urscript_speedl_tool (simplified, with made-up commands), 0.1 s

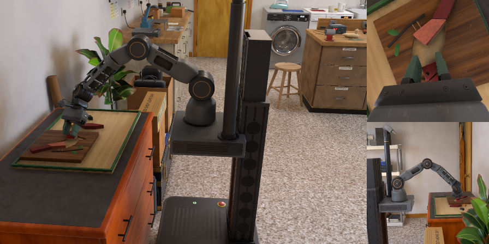R -485 694 1414, -22 74 -63, -95 0 32, 32. Base. Camera 755, 1 41 91, 100 -1 0

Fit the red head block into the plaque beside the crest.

speedl(in_tool([-0.011, -0.001, 0.013, 0.00, 0.00, 0.00]), a=5)
rq_move(179)
set_base([0.000, 0.000, 0.00])
